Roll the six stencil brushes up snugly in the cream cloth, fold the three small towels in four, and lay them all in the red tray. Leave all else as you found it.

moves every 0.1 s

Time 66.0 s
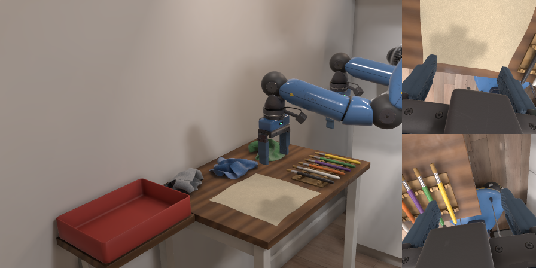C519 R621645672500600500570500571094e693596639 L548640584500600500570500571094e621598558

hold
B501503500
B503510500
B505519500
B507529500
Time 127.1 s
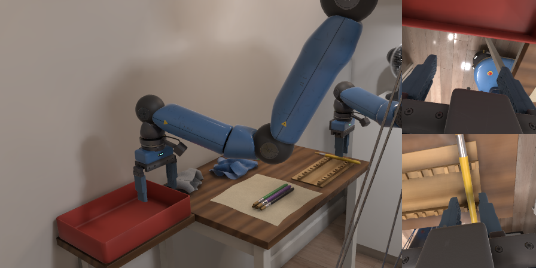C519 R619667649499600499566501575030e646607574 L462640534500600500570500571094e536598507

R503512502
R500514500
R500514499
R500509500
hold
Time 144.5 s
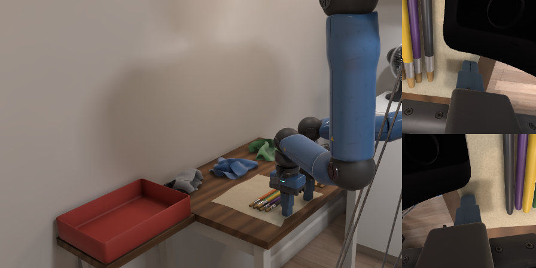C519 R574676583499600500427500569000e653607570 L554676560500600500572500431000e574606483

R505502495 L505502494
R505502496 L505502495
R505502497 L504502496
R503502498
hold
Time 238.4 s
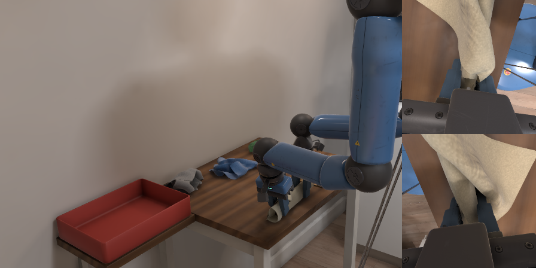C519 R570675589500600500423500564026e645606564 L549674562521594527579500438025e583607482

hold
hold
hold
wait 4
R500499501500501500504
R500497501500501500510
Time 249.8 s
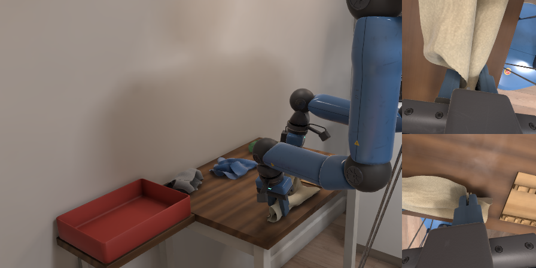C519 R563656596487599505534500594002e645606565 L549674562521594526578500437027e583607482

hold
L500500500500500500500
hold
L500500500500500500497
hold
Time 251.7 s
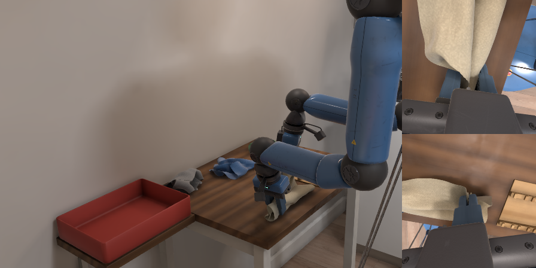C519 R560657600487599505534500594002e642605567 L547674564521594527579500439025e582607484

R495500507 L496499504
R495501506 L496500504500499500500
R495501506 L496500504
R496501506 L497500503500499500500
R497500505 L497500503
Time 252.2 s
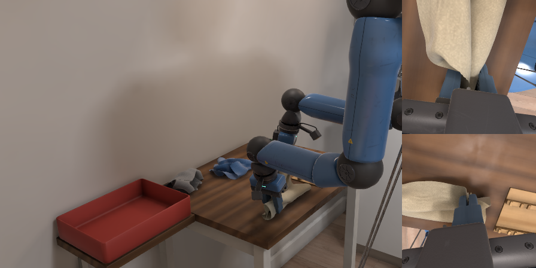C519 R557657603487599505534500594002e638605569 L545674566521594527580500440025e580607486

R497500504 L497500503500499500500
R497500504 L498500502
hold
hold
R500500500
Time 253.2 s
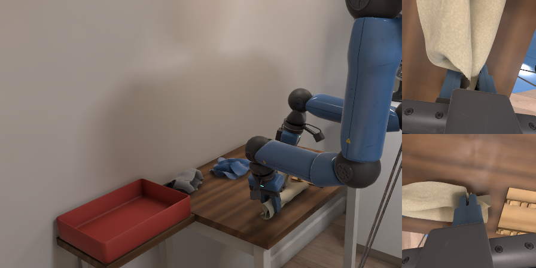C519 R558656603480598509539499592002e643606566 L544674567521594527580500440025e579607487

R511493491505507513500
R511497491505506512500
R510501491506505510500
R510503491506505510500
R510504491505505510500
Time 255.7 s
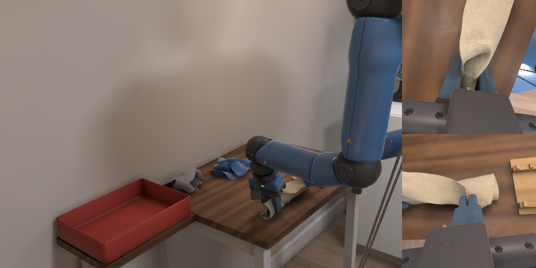C519 R574664588436562546559500581002e687602560 L544674567521594527580500440025e579607487

R506502495
R506503495
R506503495500499500500
R505502496500499500510
R504501496500500500506 L500500500500499500497
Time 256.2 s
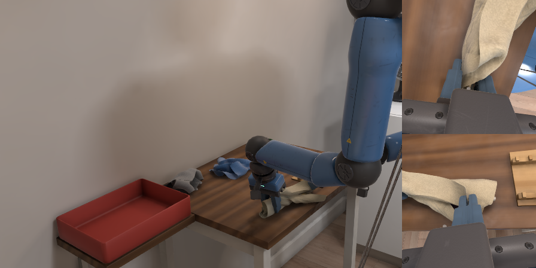C519 R577665585436562546558500582002e690601562 L544674567520594527580500440023e579607487

R504501495500500500511
R504501495 L500500500500500500500
R505501496 L500500500500500500497
R506500495499500500500
R506499494499500499500
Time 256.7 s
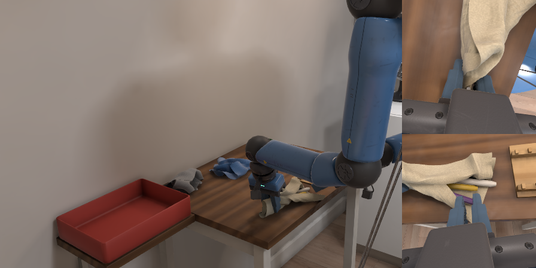C519 R580665583436562545558500582013e692600564 L544674567520594527580500441021e579607487

R505499494499500499500
R506500494499500499500
R506500494499500498500
R505499495499500498513
R504495496497498496500
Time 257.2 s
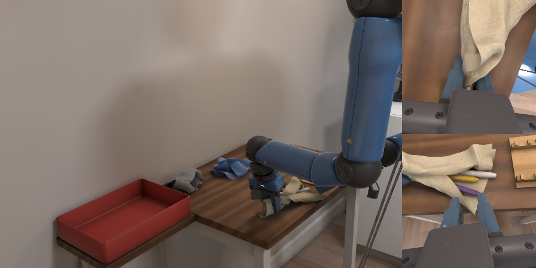C519 R583665580438564544558500582026e693599567 L544674567520594527581500441021e579607487

R502492496496495494514
R501489496495494493500
R501488497495495493500
R500492498497497495500
hold
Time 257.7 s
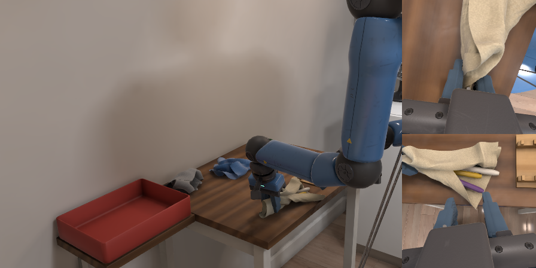C519 R584660578442574534551500586040e695599563 L544674567520594527581500441021e579607487

hold
hold
R496497503497499494504
R492493505494498488508
R490491506493497487500
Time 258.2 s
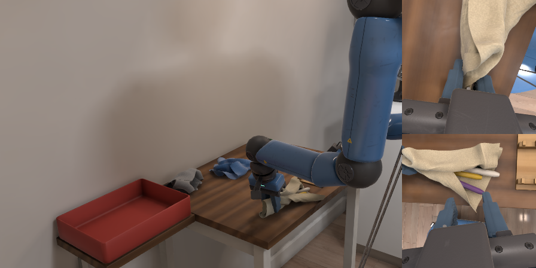C519 R581658579450582528549500587040e691601560 L544674567520594527581500441020e579607487

R490491506493497486512
R491491506493497486500
R491490506493498486504
R491490506493498486500
R491490506493497486504
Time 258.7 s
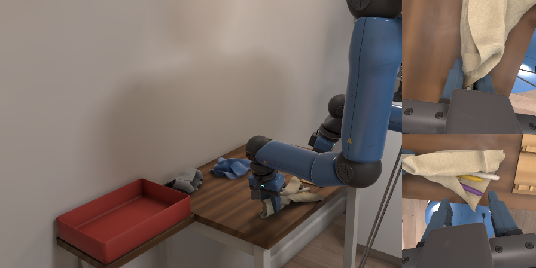C519 R577654582470594515545500589056e672606558 L544674567520594527581500441020e579607487

R492491506493497486500
R492491505494498487500
R495493504496499492500
hold
hold
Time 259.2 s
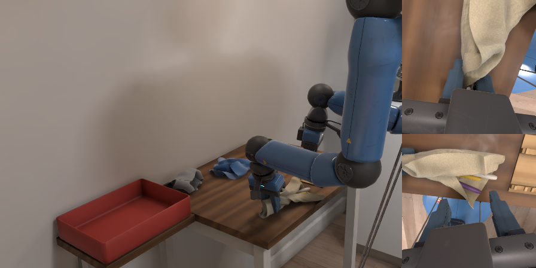C519 R574650585487599505541500591060e657607561 L544674567520594527580500441021e579607487

hold
hold
hold
R494506510499505497494
R488512520498511495500
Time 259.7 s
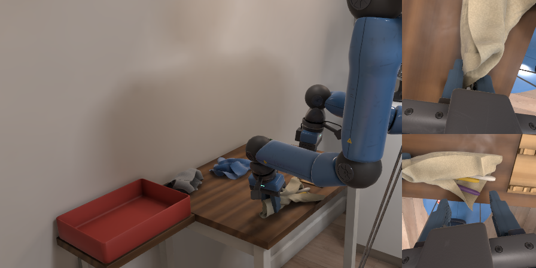C519 R573651586489599505544500590060e655607561 L544674567520594527581500441020e579607487

R486514523497513495500
R487514522497513495500
R489514519497513495494
R491513515497512495500
R495513509498507497494
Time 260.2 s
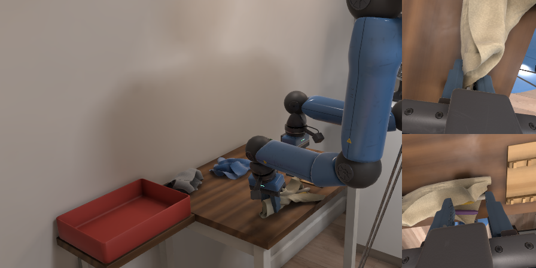C519 R566660598500600500566500576043e641605567 L544674567520594527581500441020e579607487

R497513503
R499513501500501500494
R499513501
R499513501501500501494
R499512501
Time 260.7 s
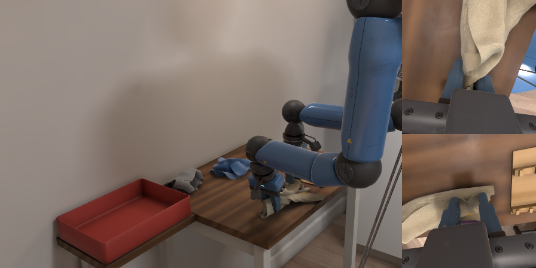C519 R565667598500600501566499575030e639605568 L544674567520594527581500441021e579607487

R500507500
R500502500
hold
hold
R500501500500500500497
R500502500
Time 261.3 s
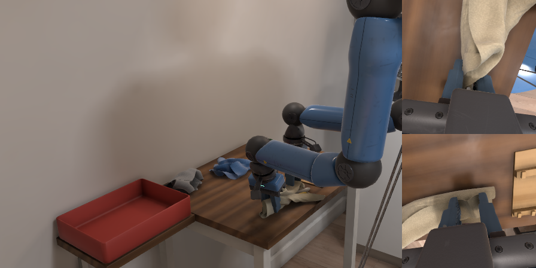C519 R565669599500600501566499575030e639605568 L544674567520594527580500441020e579607487

R499503500
R499503500
R500502500
hold
R500500500500500500496
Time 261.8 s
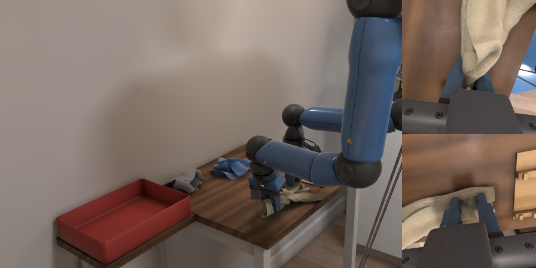C519 R565670599500600501566499575027e639605568 L544674567520594527581500441021e579607487

hold
hold
hold
R500500500500500500496
hold
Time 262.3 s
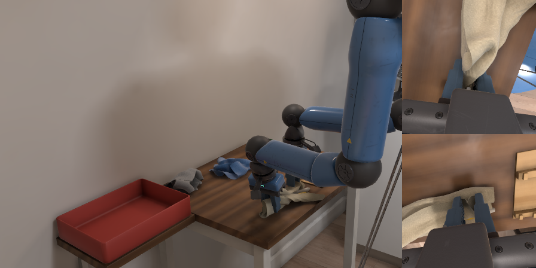C519 R565670599500600501566499575019e639605568 L544674567520594528581500441021e579607487

R500501501500500500497
hold
R500500500
R500500500500500500497
hold
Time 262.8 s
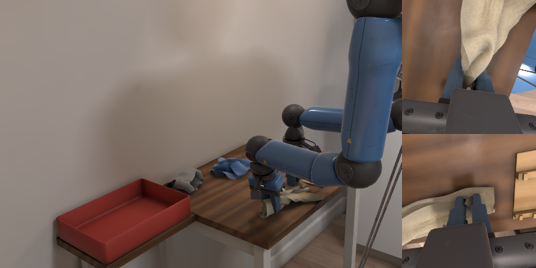C519 R565670599500600501566499575013e639605568 L544674567520594528581500441021e579607487

R500500500500500500496
hold
R500501500500500500497
hold
R500500500500500500505
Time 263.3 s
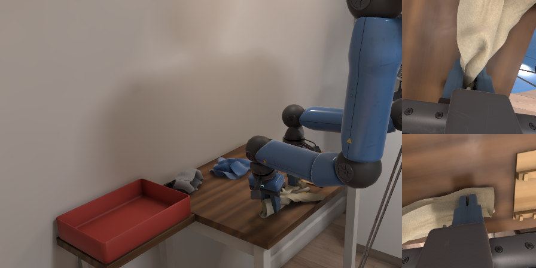C519 R565670599500600501566500575003e639605568 L544674567520594527581500441021e579607487

R500500500500500500497
hold
R500501500500500500497
hold
hold
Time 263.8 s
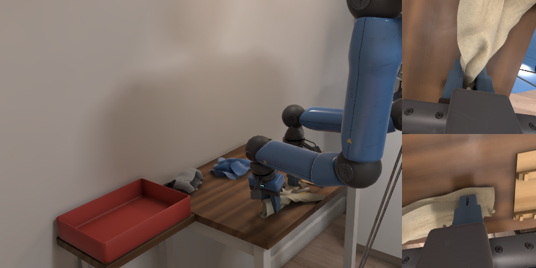C519 R565670599500600501566500575002e639605568 L544674567520594527581500441021e579607487

hold
R500500500500500500504
hold
hold
hold
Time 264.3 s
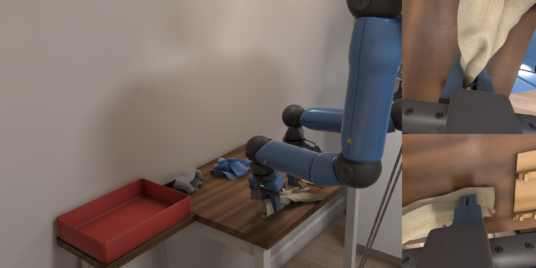C519 R565670599500600501566500575002e639605568 L544674567520594527581500441021e579607487

R498493503498498498500
R496487505497497497500
R494486507496497496500
R492489508496496496500
R490494510496495494500
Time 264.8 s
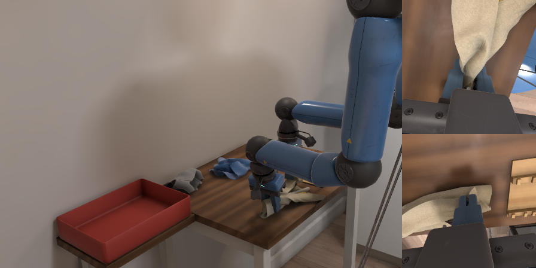C519 R563665601505600495562500578002e633603572 L544674567520594527581500441021e579607487

R489498513496494493500
R487500515495493493500
R486502514495493493500
R487505513495494493500
R489508512496496494500
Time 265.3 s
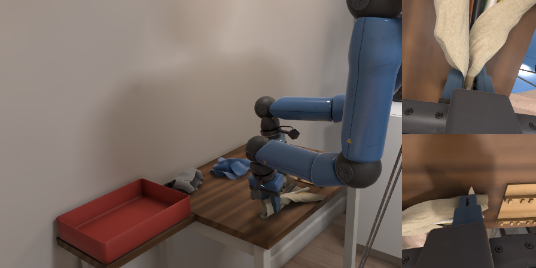C519 R556666609520597487553500585002e615593582 L544674567520594527581500441021e579607487

R490511511497497495500
R491513510498497495500
R495509506498498497500
R499503502
R501501500
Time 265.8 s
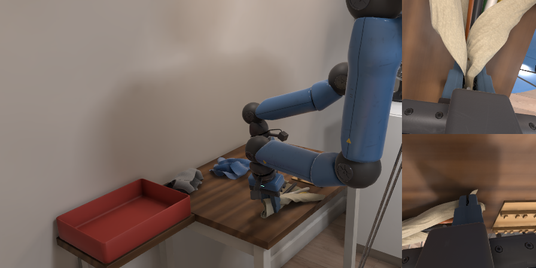C519 R552670613527595484549501587002e601581589 L544674567520594527580500441021e579607487

hold
hold
hold
R500500500500500499511
R500501500
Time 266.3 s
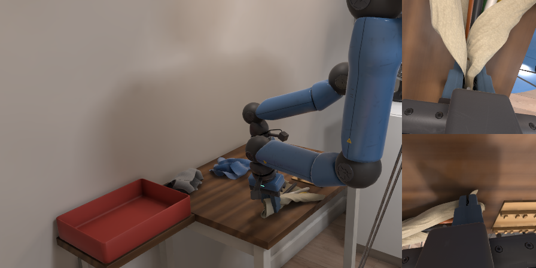C519 R552671613527595484549501587002e601581589 L544674567520594527581500441020e579607487

R500502500500500500524
R500502500
R500500500501499501526
R500492500502497503500
R502484500503496504500
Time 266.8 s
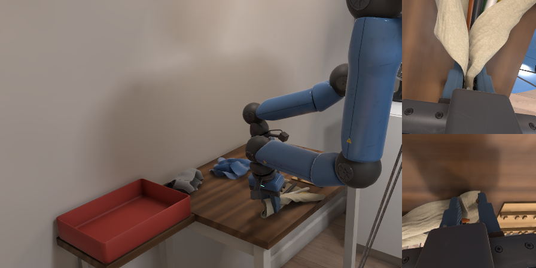C519 R552670613526596486548500588028e603584588 L544674567520594527580500441021e579607487

R503478499503495505500
R503477498503494506504
R505483496502491505500
R507490493501487504503
R508495491500484503500
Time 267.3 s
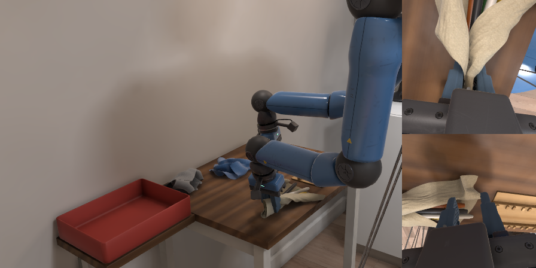C519 R554660611518598494533500594035e616594581 L544674567520594527581500441020e579607487

R508496491499484503500
R509496490499484503500
R509496490500484504505
R509497489500485504500
R510497489500485503500
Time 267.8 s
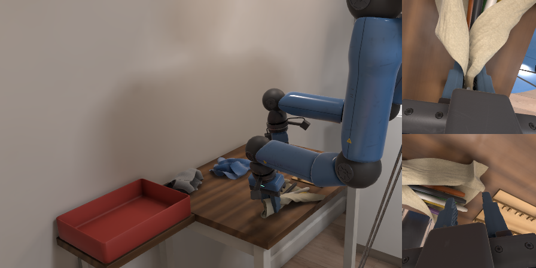C519 R559658606512599498503502600040e625600575 L544674567520594527580500441020e579607487

R510497488499485503500
R510497487499484503505
R511498487500484503500
R512498487500485503500
R512498486500485503500
